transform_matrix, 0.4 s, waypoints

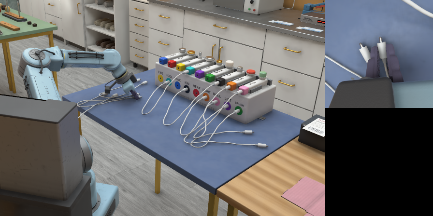R 635 -30 15, 23 -48 -85, -91 -42 0, 12. Camera -834 -489 706, 88 20 -44, 24 -97 2
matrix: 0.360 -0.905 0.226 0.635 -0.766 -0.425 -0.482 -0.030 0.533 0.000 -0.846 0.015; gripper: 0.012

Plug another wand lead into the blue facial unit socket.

matrix: 0.387 -0.894 0.228 0.638 -0.751 -0.448 -0.485 -0.040 0.535 0.016 -0.845 0.043; gripper: 0.000
